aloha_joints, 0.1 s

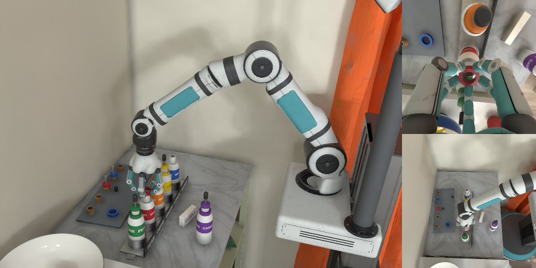R joints -10 32 97 -1 51 -123, 615 100 169, 1 -1 -100, -69 72 -1, 34, tips 0 -24 146, 22 -7 146, 15 20 146, -16 21 146, -24 -8 146. Torso joints 757. Base. Camera 139 1166 995, 23 -85 -46, -96 -28 4
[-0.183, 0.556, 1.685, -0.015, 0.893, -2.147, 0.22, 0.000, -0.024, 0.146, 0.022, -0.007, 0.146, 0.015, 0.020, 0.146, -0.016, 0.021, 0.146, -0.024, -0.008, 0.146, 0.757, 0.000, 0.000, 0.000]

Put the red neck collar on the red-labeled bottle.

[-0.181, 0.564, 1.687, -0.016, 0.883, -2.148, 0.12, 0.000, -0.014, 0.142, 0.007, -0.003, 0.139, 0.007, 0.010, 0.140, -0.008, 0.009, 0.139, -0.008, -0.005, 0.138, 0.757, 0.000, 0.000, 0.000]
